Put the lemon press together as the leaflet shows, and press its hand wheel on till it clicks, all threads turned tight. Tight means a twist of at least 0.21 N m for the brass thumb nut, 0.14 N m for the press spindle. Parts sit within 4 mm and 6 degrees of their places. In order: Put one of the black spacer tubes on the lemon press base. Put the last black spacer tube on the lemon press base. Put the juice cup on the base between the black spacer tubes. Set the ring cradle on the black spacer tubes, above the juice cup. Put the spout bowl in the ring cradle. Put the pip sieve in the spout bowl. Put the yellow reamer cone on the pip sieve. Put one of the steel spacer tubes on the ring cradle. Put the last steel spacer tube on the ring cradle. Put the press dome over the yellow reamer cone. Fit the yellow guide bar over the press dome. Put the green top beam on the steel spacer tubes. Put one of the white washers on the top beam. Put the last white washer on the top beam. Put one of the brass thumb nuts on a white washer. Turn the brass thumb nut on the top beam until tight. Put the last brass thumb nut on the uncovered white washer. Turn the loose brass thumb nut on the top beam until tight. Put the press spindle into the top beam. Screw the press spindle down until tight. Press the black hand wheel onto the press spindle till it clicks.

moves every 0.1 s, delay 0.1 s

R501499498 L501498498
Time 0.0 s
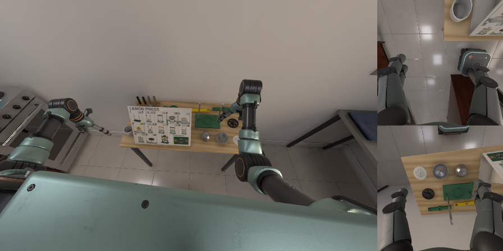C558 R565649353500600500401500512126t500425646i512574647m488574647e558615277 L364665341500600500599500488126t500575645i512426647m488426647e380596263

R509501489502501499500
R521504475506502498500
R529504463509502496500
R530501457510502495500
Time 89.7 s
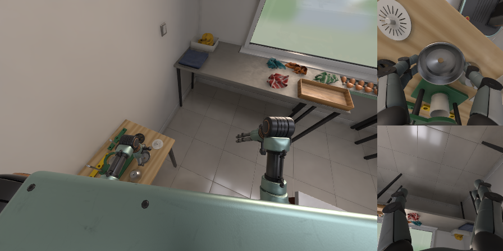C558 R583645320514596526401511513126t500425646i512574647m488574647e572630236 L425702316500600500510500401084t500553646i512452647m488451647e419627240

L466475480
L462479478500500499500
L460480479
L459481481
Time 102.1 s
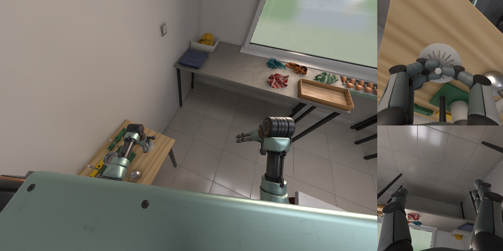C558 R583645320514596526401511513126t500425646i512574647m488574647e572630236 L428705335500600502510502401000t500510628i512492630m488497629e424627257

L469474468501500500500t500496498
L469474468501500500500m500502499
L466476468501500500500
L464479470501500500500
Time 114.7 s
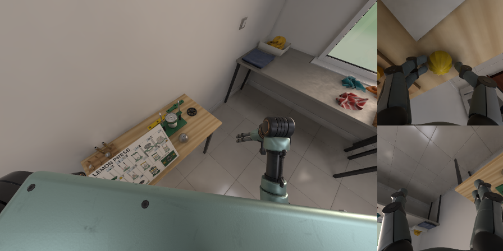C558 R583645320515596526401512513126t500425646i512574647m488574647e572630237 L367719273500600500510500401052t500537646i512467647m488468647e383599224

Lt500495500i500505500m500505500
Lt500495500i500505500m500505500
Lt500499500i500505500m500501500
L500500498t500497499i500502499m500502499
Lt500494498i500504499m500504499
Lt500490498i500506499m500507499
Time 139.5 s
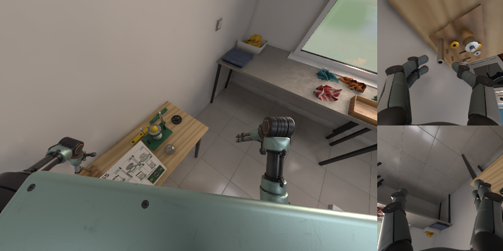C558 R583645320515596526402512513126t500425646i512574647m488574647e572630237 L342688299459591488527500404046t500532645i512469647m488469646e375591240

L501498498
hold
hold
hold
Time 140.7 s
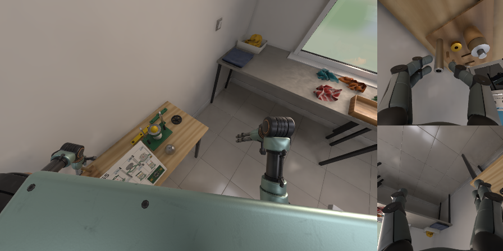C558 R583645320515596526401512513126t500425646i512574647m488574647e572630237 L338698297459591488527500404031t500525645i512478646m488476646e380599241

L499503498t500496500i500505500m500504500
Lt500496500i500505500m500504500
L500499499t500496500i500505500m500504500
Lt500496500i500505500m500504500
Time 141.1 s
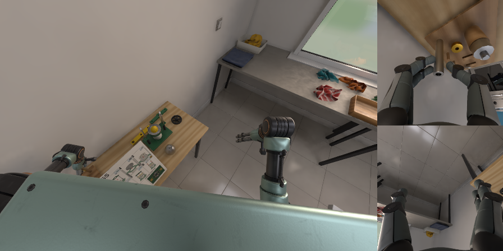C558 R583645320515596526401512513126t500425646i512574647m488574647e572630236 L337700297459591488527500404021t500520645i512484647m488480646e381601241

Lt500496500i500505500m500504500
Lt500496500i500505500m500504500
Lt500499501i500501500m500504501
Lt500501500m500504500
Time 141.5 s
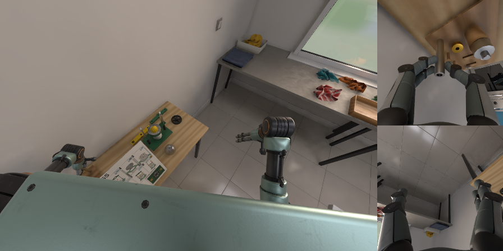C558 R583645320515596526402512513126t500425646i512574647m488574647e572630236 L337700297459591488527500404013t500516645i512488647m488484646e381601241

Lt500497499i500504499m500502500
Lt500490496i500509497m500505497
Lt500487495i500510496m500506497
Lm500507497
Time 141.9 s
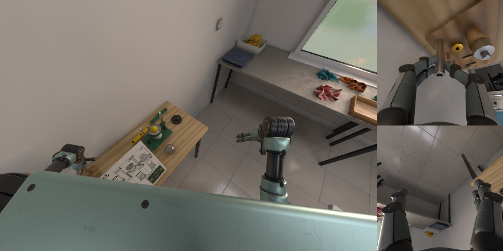C558 R583645320515596526401512513126t500425646i512574647m488574647e572630236 L337700297459591488527500404011t500516645i512489647m488486646e381601241

Li500510496
hold
hold
L500484499
L502470500
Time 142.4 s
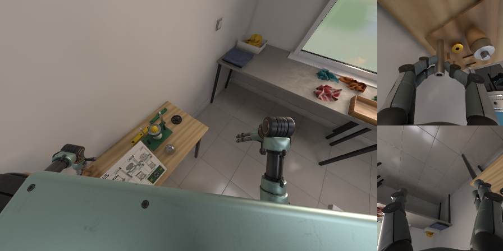C558 R583645320515596526401512513126t500425646i512574647m488574647e572630236 L337700297459591489527500404010t500515645i512489647m488486646e381601241

L510471505t500488495i500511495m500509496
L520477510500501500500t500487495i500512495
L530478517500505499500t500487494i500513495m500510496
L536476523500510499500t500486494m500510496
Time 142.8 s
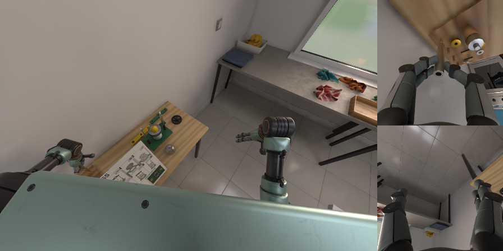C558 R583645320515595526402512513126t500425646i512574647m488574647e573630237 L342689299459591489526500404009t500514645i512489646m488487646e375592240

L539476524500516499500
L539475523501521499500
L538476522501525498500
L538476523500528498500
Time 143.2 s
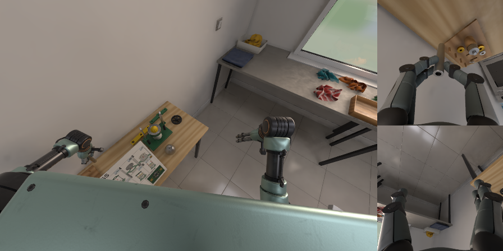C558 R583645320515596526402512513126t500425646i512574647m488574647e572630236 L357679310459591499503501400009t500514645i512490647m488487646e373589240

L538475523500530498500
L537475523500531497500
L538474523499533497500
L537472523499535497500
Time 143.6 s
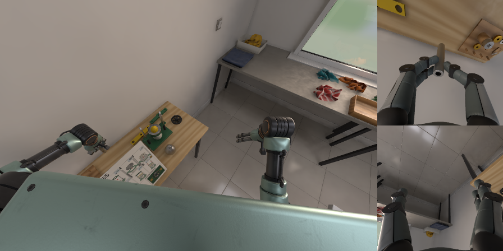C558 R583645320515596526402512513126t500425646i512574647m488574647e572630236 L374669321466593516459501409009t500514645i512490647m488487646e370583243

L535472522499534497500
L535470522499534497500
L535467522499535498500
L533467520499534498500
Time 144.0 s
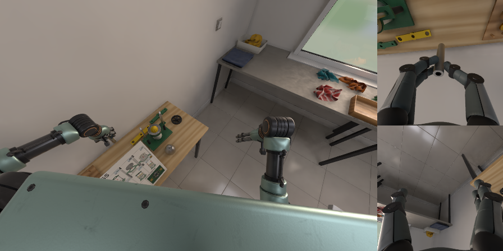C558 R583645320515595526402512513126t500425646i512574647m488574647e572630236 L390657332482594529419502442009t500514645i512490647m488487646e366573249

L533467519498532498500
L536466518498532499500
L539471515498529499500
L541476513499526500500
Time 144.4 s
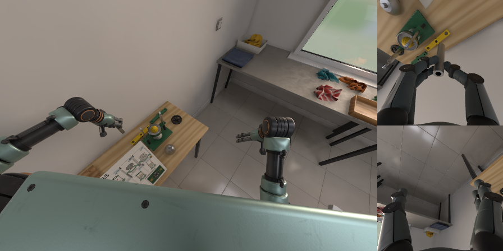C558 R583645320515596526402512513126t500425646i512574647m488574647e572630236 L405643341500595531401503488009t500514645i512490647m488487646e368578253

L542485511499522500500
L540493509499518500500
L530502506499513500500
L517508502500508500500
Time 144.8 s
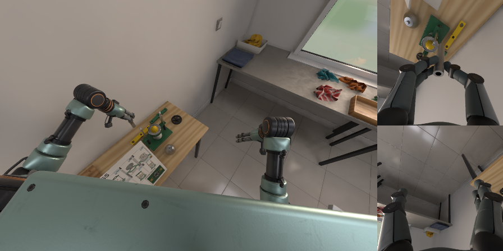C558 R583645320515596526402512513126t500425646i512574647m488574647e572630236 L423636347510596527402504522009t500514645i512490647m488487646e387605261

L507507499
hold
L499499498500500500500
hold
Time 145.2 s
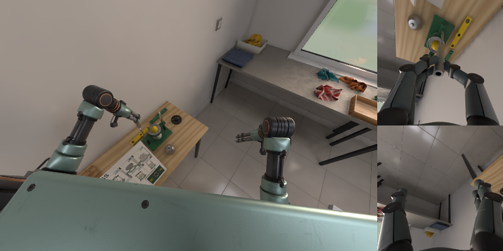C558 R583645320515596526401512513126t500425646i512574647m488574647e572630236 L427639347512596526404504529009t500514645i512490647m488487646e393611262

hold
hold
hold
L500499497499500500500
